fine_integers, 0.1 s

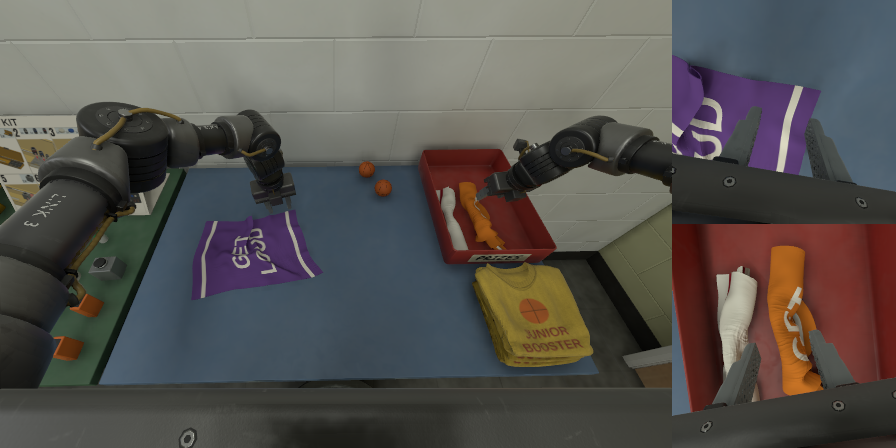R 643 -439 925, 40 1 -92, 11 -99 3, 50. L 646 169 869, 14 1 -99, 28 -96 3, 45. Base. Head 0 54. Camera 123 0 1510, 58 0 -81, 0 -100 0
64293,-43949,92528,30596,1725,6310,5022,64612,16884,86911,30908,4496,2169,4505,0,0,0,-14,9489

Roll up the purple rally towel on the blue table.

60462,-43432,94870,30621,2390,5558,4872,64638,16910,86886,30909,4497,2174,4505,-13,0,2,-24,9489
